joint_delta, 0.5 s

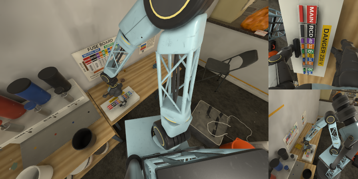R joints -13 19 30 133 -14 38 21, 382 272 71, -10 -6 -99, 84 53 -12, 119, tips 0 -73 176, 30 98 176, 0 68 178, -30 98 176. Torso joints 468. Camera 10 193 757, 55 -8 -83, -15 -99 0

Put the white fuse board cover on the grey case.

R499501499500499499501517t500490500i500514492m500511500r500514492
